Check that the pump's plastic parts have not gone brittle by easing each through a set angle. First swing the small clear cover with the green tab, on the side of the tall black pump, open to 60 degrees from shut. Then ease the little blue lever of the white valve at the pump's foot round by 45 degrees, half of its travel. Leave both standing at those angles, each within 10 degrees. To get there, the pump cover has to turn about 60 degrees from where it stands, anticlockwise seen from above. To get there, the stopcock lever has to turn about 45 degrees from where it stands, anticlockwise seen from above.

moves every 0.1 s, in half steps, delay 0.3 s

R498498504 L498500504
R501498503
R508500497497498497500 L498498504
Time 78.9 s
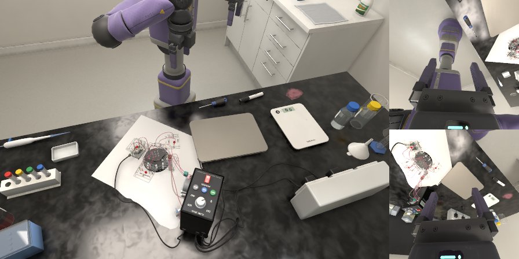C554 R498617404500600500546500589068e448594404 L544612459500600500454500411068e564573511

R521500487493496491500
R535500473491496485500
R548500457483494482500
R558498438474490479500
R566492419465488475500
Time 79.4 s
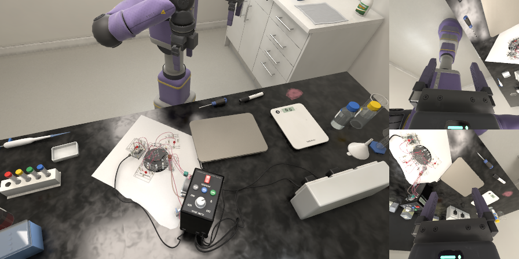C554 R502617401504600497544501590068e449594404 L544612459500600500454500411068e563573511

R569482401452488474500
R570468384439488475500
R568448372426488474500e523472497
R564420371417488475500e522464498
R560392382411486474500e524466499
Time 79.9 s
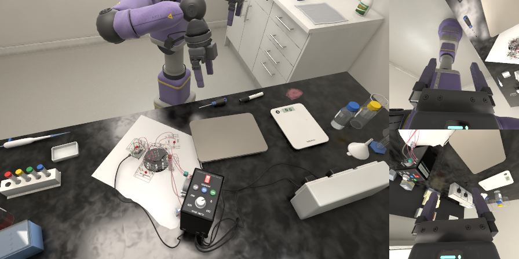C554 R519615378526591467537522590068e453589402 L544612458500600500454500411068e563573511

R559374405407482474500e524470499
R561364441404472480500e523470501
R567368480407460490500e524466504
R570384514414450503500e526464506
R568416539420444521500e525464508
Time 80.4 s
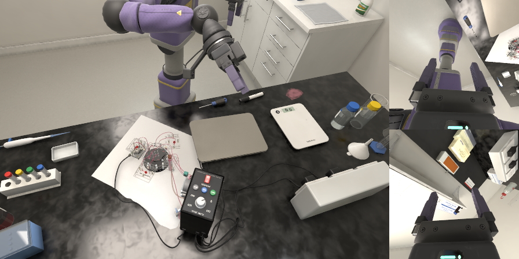C554 R537589346551534421536575555068e459580402 L544612458500600500454500411068e563573511

R562458554428442539500e525466508
R549500555437446558500e527468509
R527536546450454574500
R499562523461468584500e523474512
R468570500470486587500e523476512
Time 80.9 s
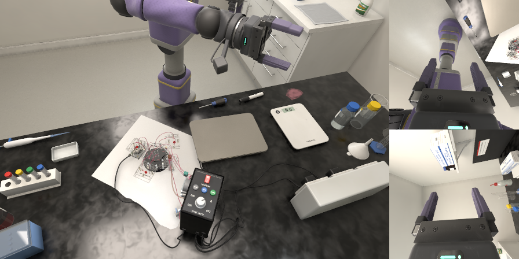C554 R556568352586496449504600498068e465570403 L544612459500600500454500411068e564573511

R438568477477504588500e523476514
R414552458480518585500e523476514
R394528448482532579500e523478514
R384504446480542570500e521480513
R384480452478548558500e521482513
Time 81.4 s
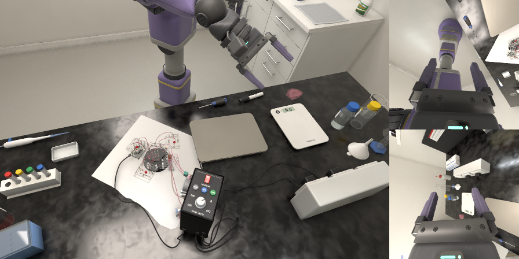C554 R549585351573552457433567468068e470562407 L544612459500600500454500411068e563573511

R390464461478550547500e521484511
R401454472478546538500e520488510
R414452482479542530500e518490508
R432458491483534521500e517494505
R451464497488524514500e514496503
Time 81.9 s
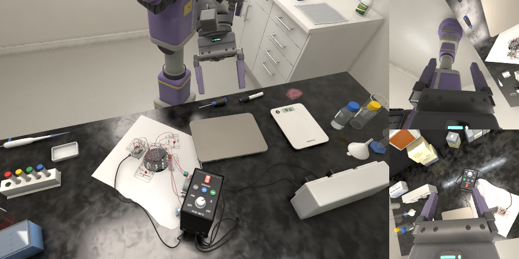C554 R519582337512568427401515498068e473556411 L544612459500600500454500411068e564573511

R471478503492516510500e513500501
R487490505
hold
hold
hold
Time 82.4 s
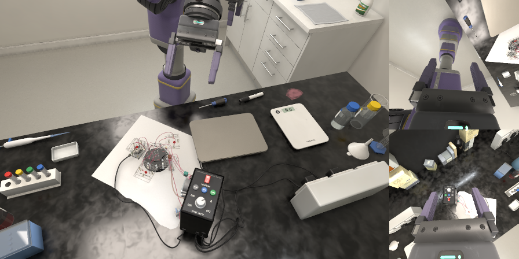C554 R505573334483558420402500521068e474554413 L544612459500600500454500411068e564573511

hold
hold
R496498509
R495498511
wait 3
L498500504
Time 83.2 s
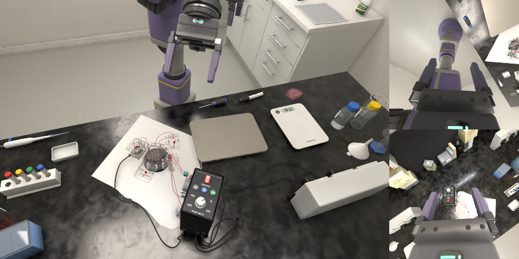C554 R504573334483558420402500521068e473553414 L544612459500600500454500411068e564573511

R498502506 L498504504
R498510506e511514500 L498512504e502522494
R498520506e513524501 L498520504e503536493
R498526506e511532500 L498528504e503542493
R498534504e510536498 L498534504e503546493
R498542504e510540498 L498542504e505550493
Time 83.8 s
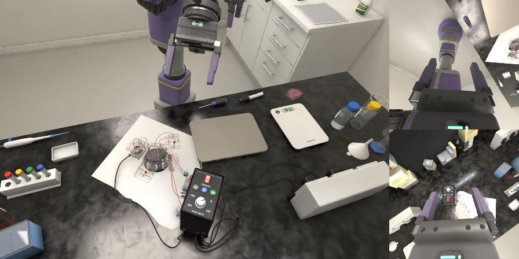C554 R504575335483558420402500521068e474554414 L544613458500600500454500411068e564575511

R498548506e507542499 L498548504e505554493
R497546507e507542499 L498548506e504554495
R498542506e508542497 L498544504e504550495
R500536506e510542498 L498536504e502546494
R500538506e510542498 L498538504e502546494
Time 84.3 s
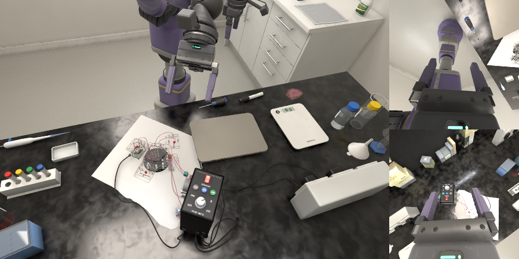C554 R504587334483558420402500521068e474563414 L544626458500600500454500411068e565588510

R498540506e508542497 L498540504e502548494
R498538504e508542497 L498538504e502546494
R498538504e510542498 L498538504e502544494
R498538506e510542498 L498538504e502544494
R498538506e508542497 L498540504e502546494
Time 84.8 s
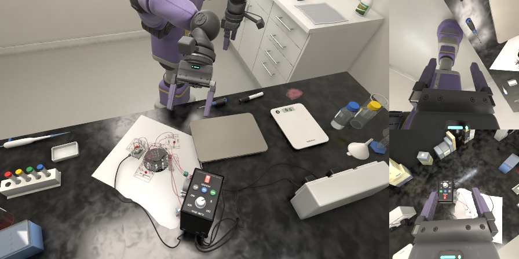C554 R505599334483558420402500521068e474574415 L544637458500600500454500411068e566601509

R498538506e508542497 L498538504e504546495
R498540506499500502500e508544497 L498540504e504546495
R498538504e509544495 L498540504e502546494
R498536504e508542497 L498536504e503544493
R496538505e508540497 L498538504e505546493
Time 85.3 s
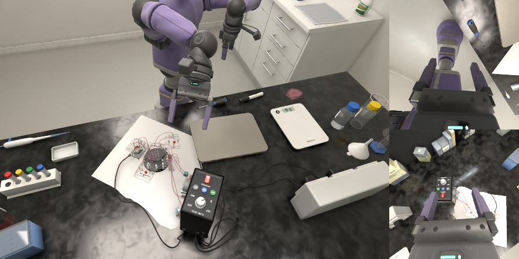C554 R505610335483558420402500521068e474585415 L544649459500600500454500411068e567613508

R498538506e508540497 L498538504e504544495
R498538504e508542497 L498540504e504544495
R498540504e508542497 L499540502e505546493
R498536506e508542497 L499536502e503546493
R498538506e508542497 L498538504e505546493
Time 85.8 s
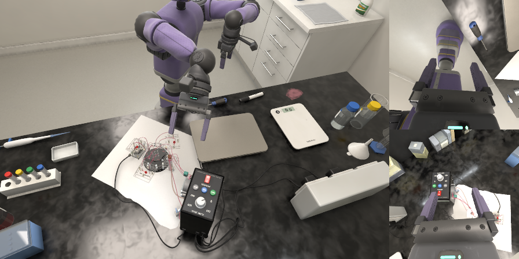C554 R505621334482557420402499521068e475596415 L544660459500600500454500411068e568625507

R498538506e508542497 L498540506e505546493
R498538504e509542495 L498540504e505546493
R498538504e509542495 L498538504e505546493
R498538504e508542497 L498538504e505546493
R498538506e508542497 L498538504e505546493
